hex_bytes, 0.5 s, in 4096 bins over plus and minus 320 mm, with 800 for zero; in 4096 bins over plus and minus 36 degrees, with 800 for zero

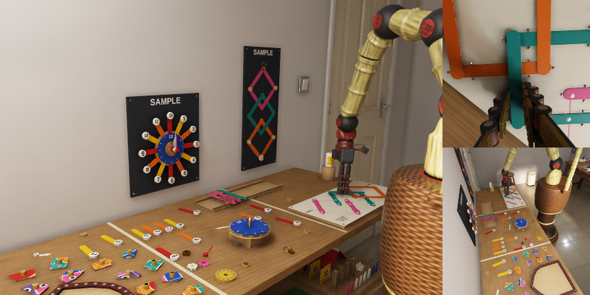R 502 493 1500, 0 100 0, -3 0 -100, 18. Base. Camera 527, 0 21 98, 100 -1 0

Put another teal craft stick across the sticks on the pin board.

80380080C7F9800800BF9800800800
